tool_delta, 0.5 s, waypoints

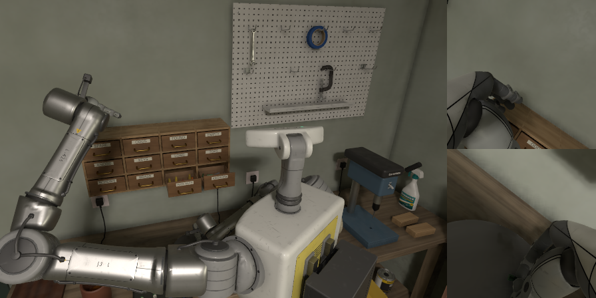R -129 1015 1166, -2 100 3, -31 -4 95, 0, tips 18 42 122, 20 58 124, 7 47 73, -11 44 65. L -388 237 901, 45 43 78, 84 8 -53, 104, tips 9 10 133, 25 -112 135, 6 -113 135, -11 -113 131. Camera 1916, 0 39 92, 100 0 0

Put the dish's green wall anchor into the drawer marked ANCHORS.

R500488469486509500501t501505498i500496498m500501497r500501498 L500501500500500500500
